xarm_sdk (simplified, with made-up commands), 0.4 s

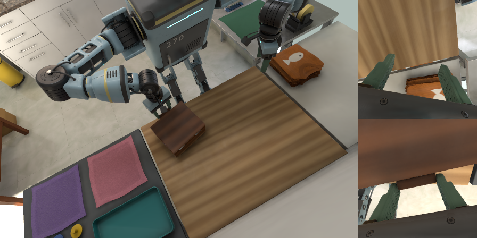R 336 -267 110, 1 -1 -100, 21 -98 1, 60. L 429 181 200, 0 0 -100, -86 50 0, 72. Base. Camera 816 -292 817, -49 8 -87, 48 86 -19
right.set_servo_cartesian([336.4, -266.9, 110.3, 179.6, -0.3, 12.3])
right.set_gripper_position(464)
left.set_servo_cartesian([429.0, 181.4, 200.2, -180.0, -0.2, -120.3])
left.set_gripper_position(554)
base.move(0.0, 0.0, 0.0)

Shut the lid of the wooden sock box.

right.set_servo_cartesian([333.0, -267.2, 92.1, 179.3, -0.2, 12.5])
right.set_gripper_position(440)
left.set_servo_cartesian([429.1, 181.5, 200.1, -180.0, -0.2, -120.3])
